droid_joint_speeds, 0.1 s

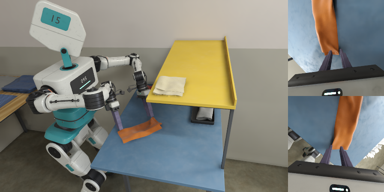R joints 98 -5 -105 113 82 -94 67, 325 1 43, 31 -26 -92, 71 -57 40, 32. L joints 70 58 -77 121 69 -70 -65, 461 169 43, 32 -26 -91, -71 57 -41, 32. Torso joints 289. Base. Camera 887 -815 841, -36 77 -52, 92 37 -9

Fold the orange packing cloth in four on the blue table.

[0.06, 0.24, 0.20, 0.09, 0.13, 0.08, -0.35, 0.66, 0.22, -0.20, 0.05, -0.16, 0.29, -0.43, 0.11, 0.66, 0.000, 0.000, 0.000, 0.00]
